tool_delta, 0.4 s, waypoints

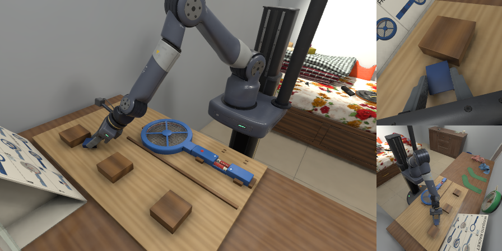R -322 491 577, -73 68 -3, -3 0 100, 39. Camera 528, 4 57 82, 100 -6 0

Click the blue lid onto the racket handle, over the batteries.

R518500482500500500490
